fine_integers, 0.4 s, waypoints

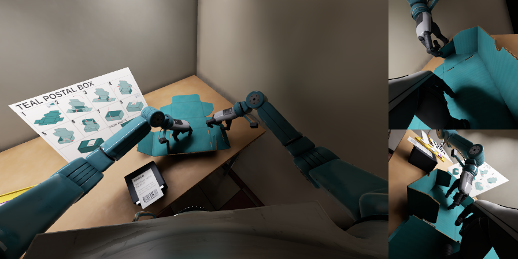R 491 -158 895, 2 14 -99, 19 97 14, 28, tips 17 17 107, 16 76 107, 7 43 74. L 486 12 857, 1 0 -100, -38 93 -1, 34, tips 16 -14 124, 15 -81 125, 6 -44 74. Base. Head -6 54. Camera 118 -7 1415, 59 -6 -81, -10 -99 0
49095,-15841,89539,3070,31081,2195,2782,1718,1680,10659,1648,7588,10720,651,4336,7428,48559,1219,85719,-6061,30751,-61,3372,1568,-1352,12415,1523,-8089,12531,618,-4360,7399,0,0,0,-1008,9406

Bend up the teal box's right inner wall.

49395,-19287,89580,3173,31050,2133,2781,1618,1680,10659,1649,7603,10725,652,4338,7439,48311,1531,83754,-6087,30805,-51,3440,1728,-1517,12466,1495,-8660,12544,616,-4358,7387,57,-3,-3,-1014,9411
